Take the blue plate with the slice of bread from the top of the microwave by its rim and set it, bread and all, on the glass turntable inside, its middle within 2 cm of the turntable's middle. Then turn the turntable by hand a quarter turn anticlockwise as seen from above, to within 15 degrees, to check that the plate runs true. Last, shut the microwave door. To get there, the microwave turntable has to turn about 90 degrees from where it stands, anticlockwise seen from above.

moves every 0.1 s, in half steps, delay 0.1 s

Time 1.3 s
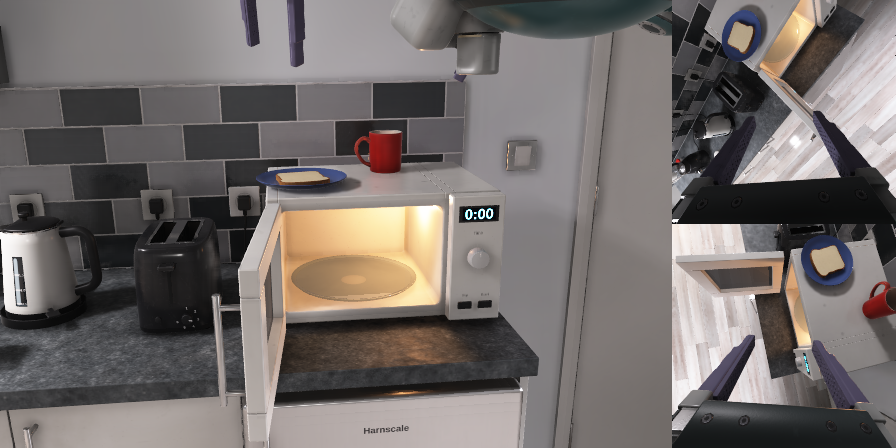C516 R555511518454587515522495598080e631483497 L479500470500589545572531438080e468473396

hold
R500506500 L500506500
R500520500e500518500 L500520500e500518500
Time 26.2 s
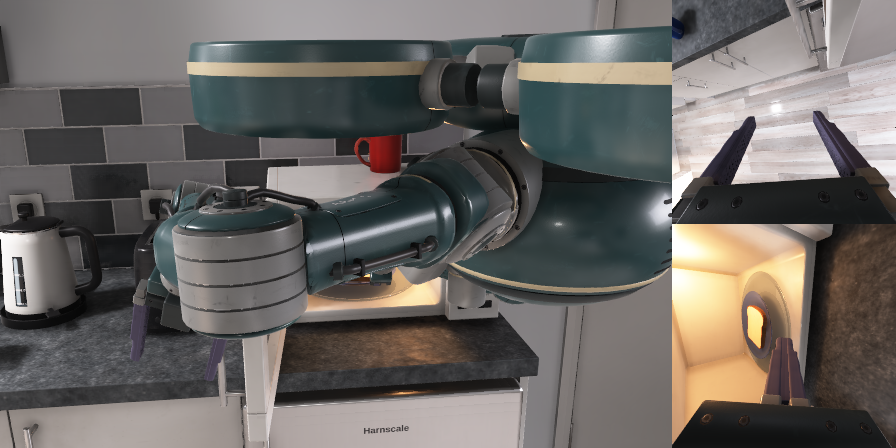C516 R521613536502561579498579439000e573588480 L449591415471589534595531499080e483533342

R500488500e502488504 L500488500e500488500
R500474500e502472504 L500474500e500474500
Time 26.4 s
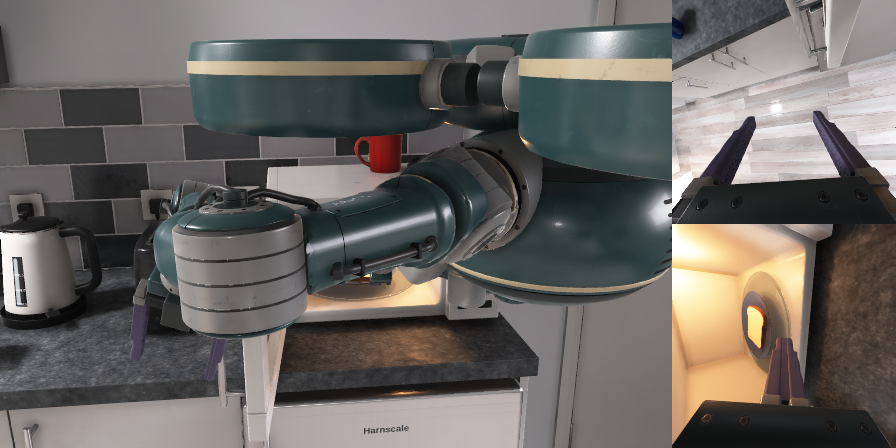C516 R521612536502561579498579439000e573588480 L449590415471589534595531499080e483532342

R499462502e502460501 L498462499e500460500
R500452500e500456500 L499452502e500456500
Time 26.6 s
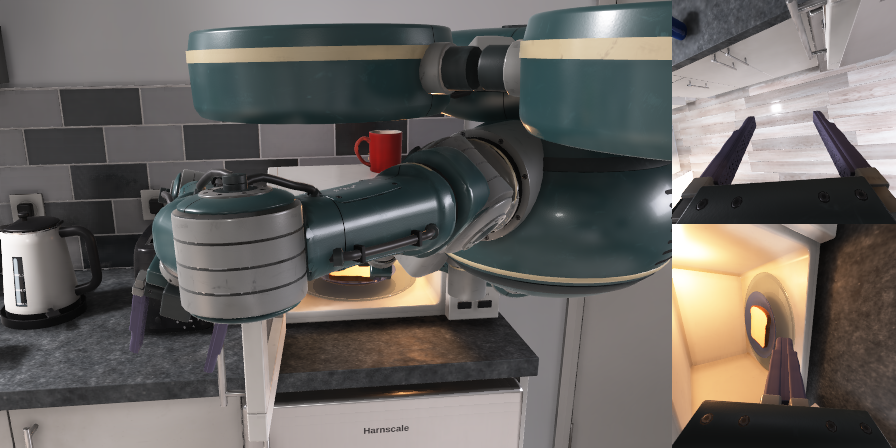C516 R521608536502561579498579439000e573583480 L448586415471589534595531499080e483528342

R500446500e499456502 L500446500e500454500
R500450500e499456502 L500450500e500456500
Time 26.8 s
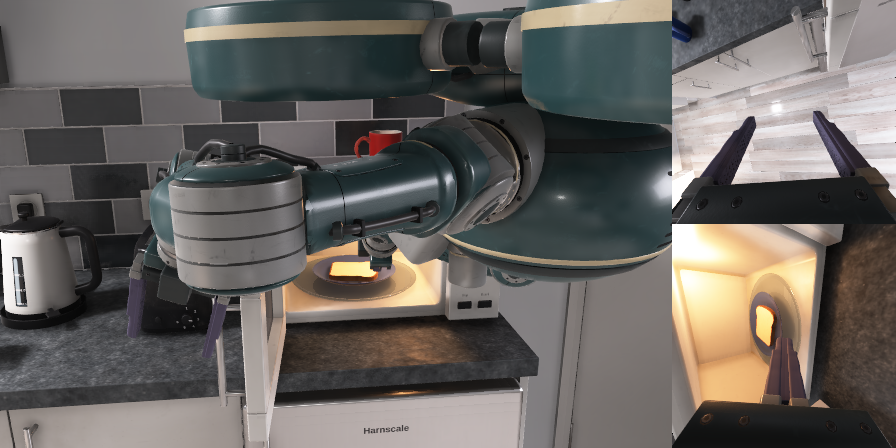C516 R521602536502561579498579439000e573579480 L448581415471589534595531499080e483523342

R500456500e500458500 L500456500e500458500
R500458500e500458500 L500458500e500458500
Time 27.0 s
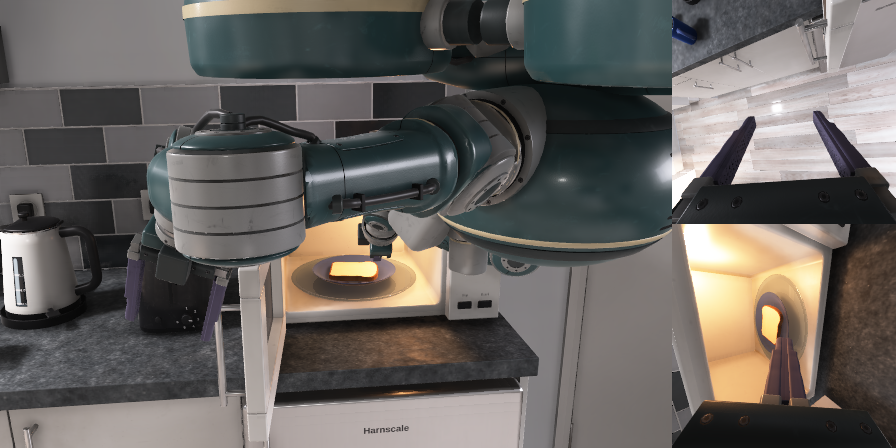C516 R521597536502561579498579439000e573574480 L448576415471589534595531499080e483519342

R500460500e500458500 L500460500e500458500
R500460500e501458498 L500460500e500458500
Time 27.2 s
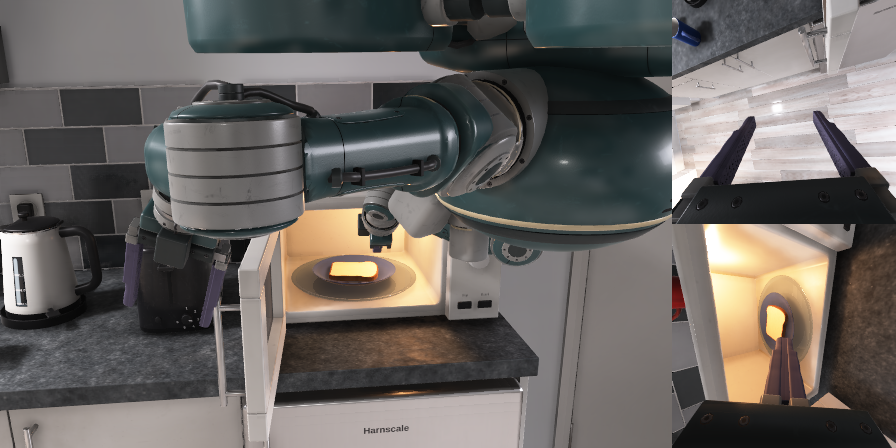C516 R521593536502561579498579439000e573570481 L448571415471589534595531499080e483514342

R500458500e501458498 L500460500e500458500
R500458500e500458500 L500458500e500456500
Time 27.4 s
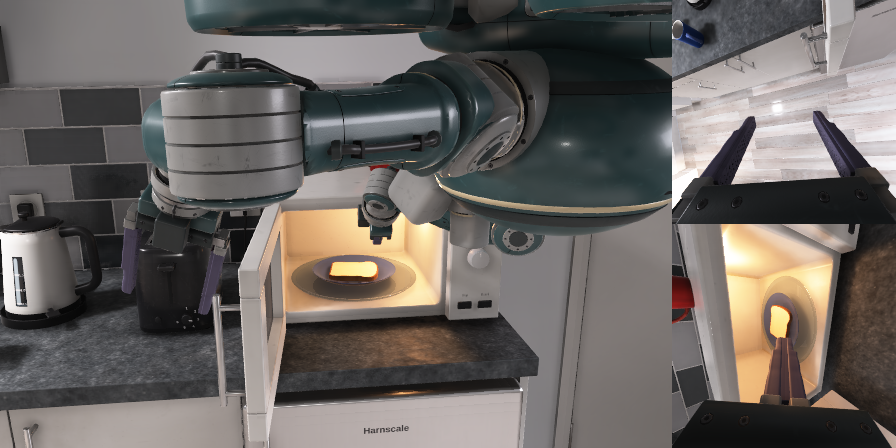C516 R521588536502561579498579439000e573565480 L448567415471589534595531499080e483510342

R500460500e500460500 L500460500e500458500
R500460500e500460500 L500460500e500460500
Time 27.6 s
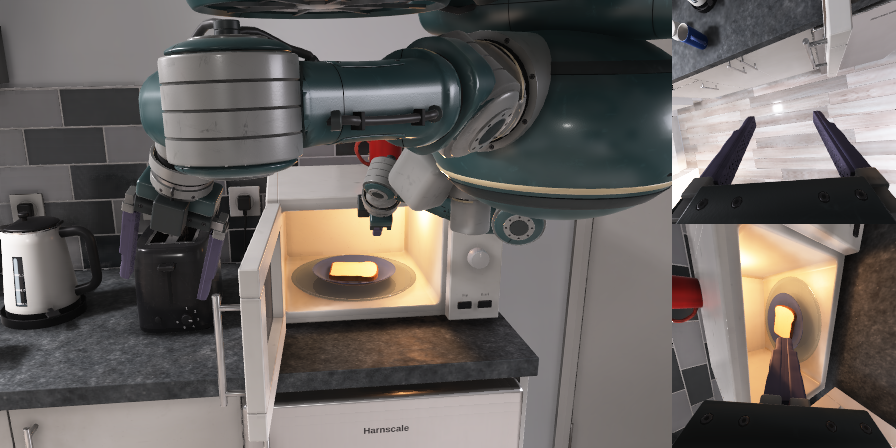C516 R521584536502561579498579439000e573561480 L448563415471590534595531499080e483505342

R500464500e501460498 L500464500e500462500
R500476500e503464497 L500476500e500466500
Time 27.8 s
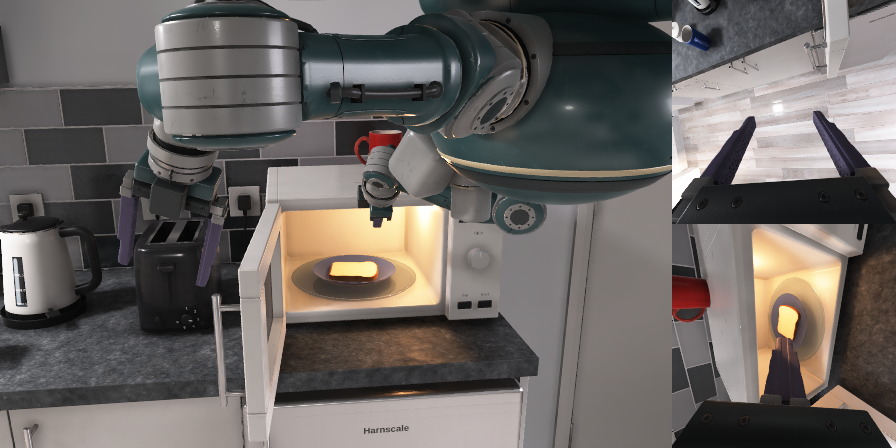C516 R521580536502561579498579439000e573557480 L448559415471590534595531499080e483501342

Re504478498 Le500480500
L500498500
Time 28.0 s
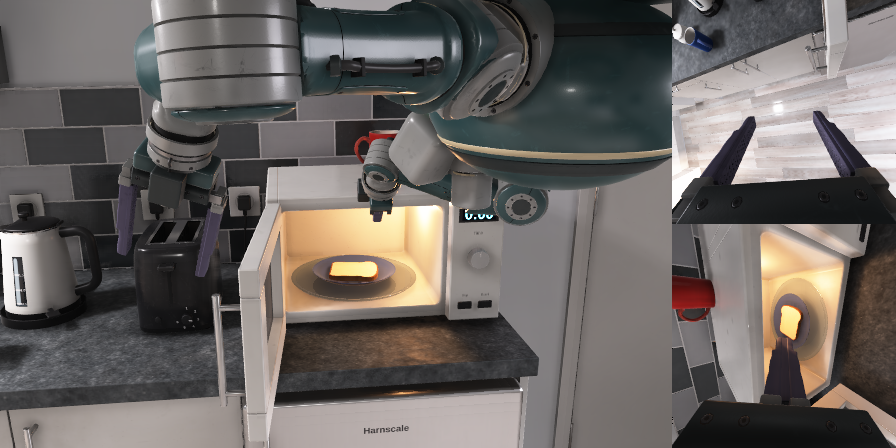C516 R521579536502561579498579439000e573554480 L448557415471589534595531499080e483499342

hold
hold
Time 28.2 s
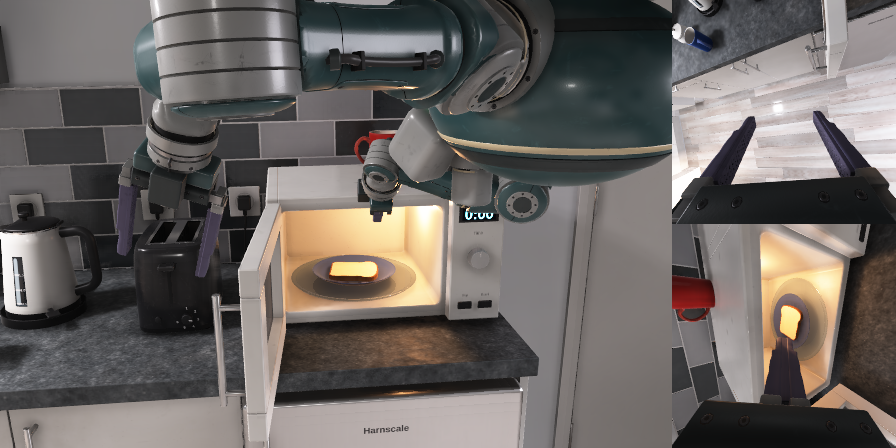C516 R521579536502561579498579439000e573554480 L448557415471589534595531499080e483499342

hold
hold
Re504494522
